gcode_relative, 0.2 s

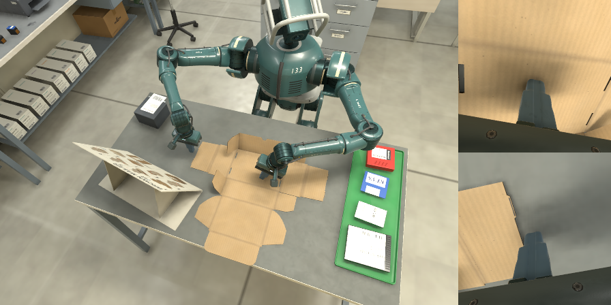R 473 -294 29, 0 0 -100, 4 -100 0, 0. L 494 40 15, 2 -35 -94, 3 -94 35, 0. Base. Camera 1046 216 1059, -49 -28 -83, -37 93 -9

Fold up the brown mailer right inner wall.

T1 G91 G1 X0.6 Y0.2 Z-0.9 A0.0 B0.0 C0.0 S0.5
